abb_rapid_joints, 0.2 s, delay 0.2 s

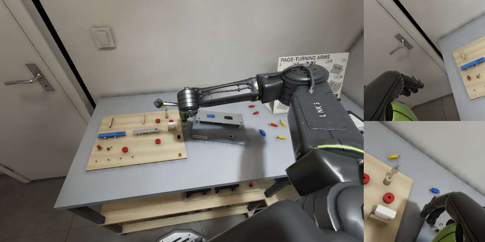R joints 94 46 -109 108 50 -78 98, 520 -228 95, -2 -2 -100, 89 -45 -1, 54, tips 15 13 124, 24 83 126, 6 81 125, -10 40 66, -21 39 59. L joints -2 120 34 125 105 -70 50, 378 273 375, 0 0 -100, -100 0 0, 96, tips 15 12 123, 21 -106 124, 4 -106 125, -13 -107 122, -28 -104 102. Torso joints 405. Base. Head -23 46. Camera 96 -31 575, 64 -27 -72, -39 -92 0
T_ROB_R: MoveAbsJ [94.1,45.6,-108.9,108.5,50.1,-77.9,98.3], vmax, fine, tool0;
T_ROB_R: g_MoveTo 54.2;
T_ROB_R: Set_thumb [14.7,12.9,124.5];
T_ROB_R: Set_index [23.5,83.4,125.7];
T_ROB_R: Set_middle [6.3,80.9,125.4];
T_ROB_R: Set_ring [-9.8,40.5,65.9];
T_ROB_R: Set_little [-20.9,39.4,59.3];
T_ROB_L: MoveAbsJ [-1.9,119.9,34.1,124.8,104.6,-70.4,50.4], vmax, fine, tool0;
T_ROB_L: g_MoveTo 96.0;
T_ROB_L: Set_thumb [15.0,12.0,123.1];
T_ROB_L: Set_index [21.1,-105.6,124.2];
T_ROB_L: Set_middle [4.0,-106.2,125.3];
T_ROB_L: Set_ring [-12.6,-106.9,121.5];
T_ROB_L: Set_little [-28.2,-104.4,102.2];
Set_torso [404.8];
Set_base [0.0,0.0,0.0];
Set_head [-22.9,45.7];

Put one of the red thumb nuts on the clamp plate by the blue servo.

T_ROB_R: MoveAbsJ [92.9,33.1,-107.0,106.4,51.6,-82.8,105.1], vmax, fine, tool0;
T_ROB_R: g_MoveTo 39.3;
T_ROB_R: Set_thumb [14.7,19.7,124.0];
T_ROB_R: Set_index [23.5,72.6,125.3];
T_ROB_R: Set_middle [6.3,73.7,125.4];
T_ROB_R: Set_ring [-9.9,40.3,65.9];
T_ROB_R: Set_little [-21.4,39.3,60.0];
T_ROB_L: MoveAbsJ [-1.8,119.8,34.1,124.7,104.7,-70.4,50.3], vmax, fine, tool0;
